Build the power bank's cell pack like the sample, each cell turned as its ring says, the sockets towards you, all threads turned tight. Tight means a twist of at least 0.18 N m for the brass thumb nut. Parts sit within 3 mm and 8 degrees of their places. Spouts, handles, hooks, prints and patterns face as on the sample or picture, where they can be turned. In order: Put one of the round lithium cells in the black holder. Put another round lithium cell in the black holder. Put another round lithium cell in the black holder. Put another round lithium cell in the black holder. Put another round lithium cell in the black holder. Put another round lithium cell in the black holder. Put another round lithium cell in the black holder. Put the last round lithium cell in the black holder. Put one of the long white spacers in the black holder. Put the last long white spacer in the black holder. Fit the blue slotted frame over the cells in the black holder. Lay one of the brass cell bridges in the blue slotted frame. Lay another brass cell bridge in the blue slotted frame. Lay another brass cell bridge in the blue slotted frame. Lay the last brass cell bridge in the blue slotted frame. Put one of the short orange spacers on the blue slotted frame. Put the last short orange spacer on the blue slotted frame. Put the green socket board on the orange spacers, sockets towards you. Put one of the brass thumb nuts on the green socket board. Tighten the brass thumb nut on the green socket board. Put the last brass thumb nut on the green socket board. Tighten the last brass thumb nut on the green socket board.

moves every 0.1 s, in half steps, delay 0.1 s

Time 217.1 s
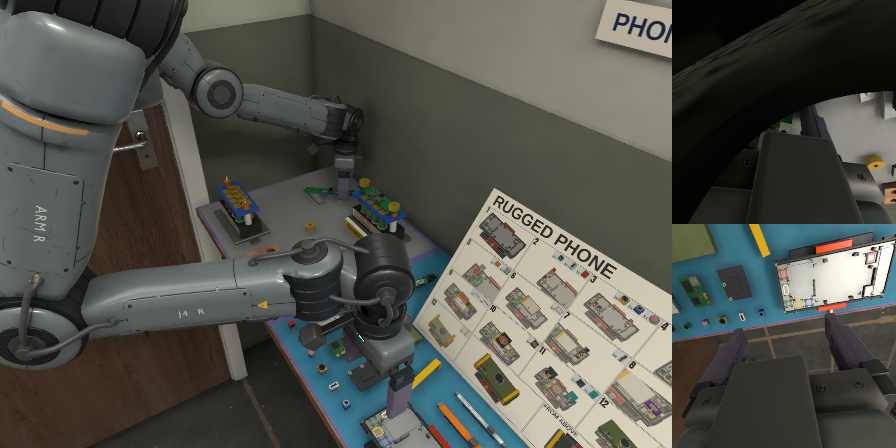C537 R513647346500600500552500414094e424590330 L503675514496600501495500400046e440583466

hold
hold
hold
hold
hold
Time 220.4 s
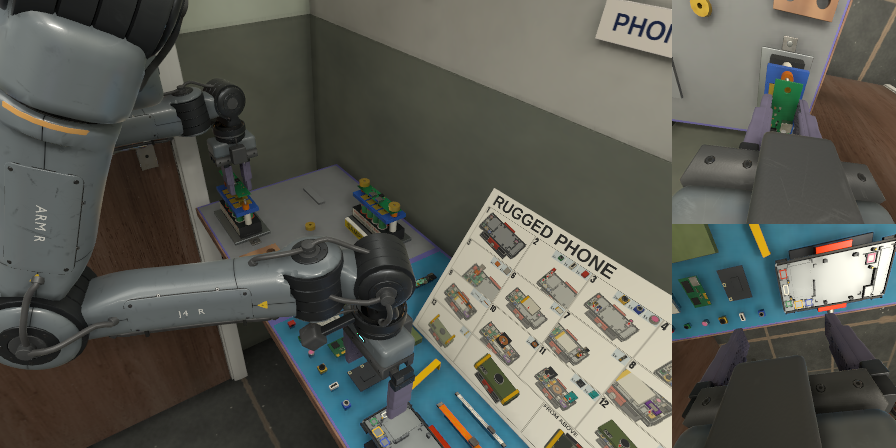C537 R513647346500600500552500414094e424590330 L443646474501600498414500448029e367591425

L498514501
L500512500
L500510500
hold
L498502501
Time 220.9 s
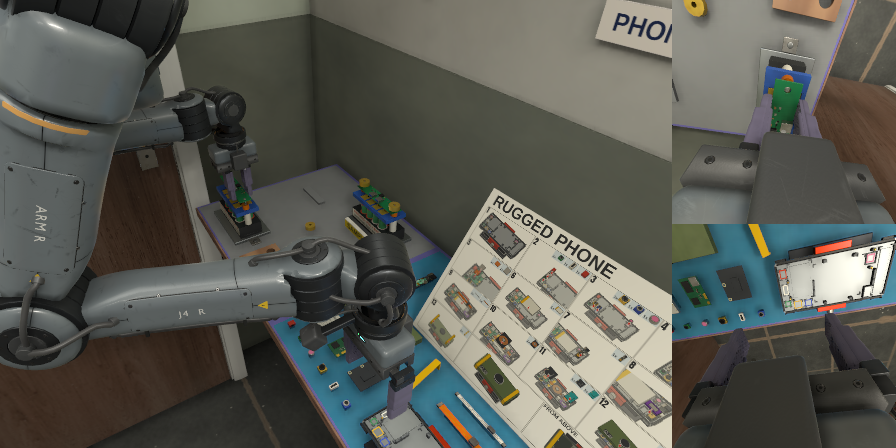C537 R513647346500600500552500414094e424590330 L443650474502600498414500448029e367591424

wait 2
L498504501
L498510501
L498512501
L498510501500500500510
hold
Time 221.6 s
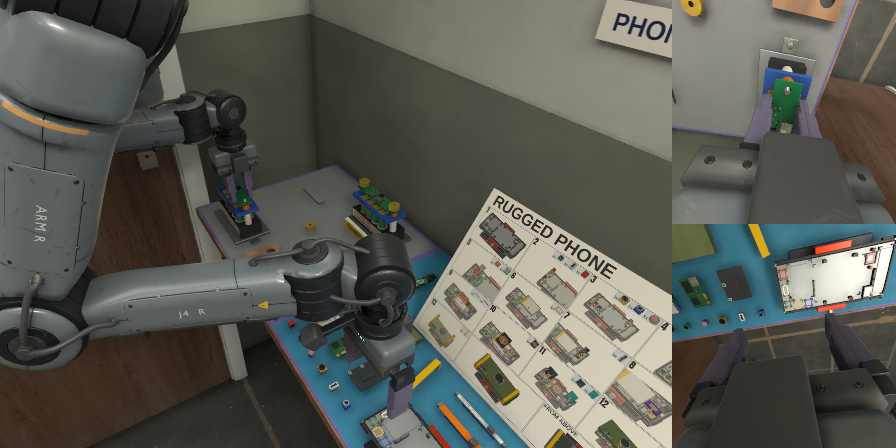C537 R513647346500600500552500414094e424590330 L443651474502600498415500448029e368591423

hold
hold
hold
hold
L502500499
